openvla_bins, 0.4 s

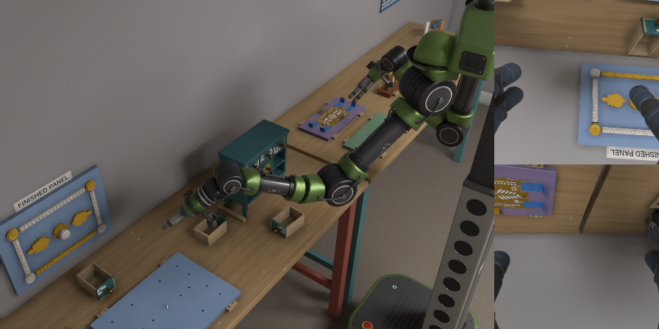R 447 -301 2172, -56 57 60, -36 49 -79, 123, tips 0 -71 146, 12 70 146, -12 70 147. L -202 154 1605, -48 37 79, -63 48 -61, 96, tips 0 57 145, 12 -56 147, -12 -56 147. Base. Camera 1375, -2 -79 -61

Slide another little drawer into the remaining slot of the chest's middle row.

128 128 128 128 128 128 250 128 128 128 128 128 128 128 128 128 128 128 128 128 128 128 195 128 128 128 128 128 128 128 128 128 154 212 128
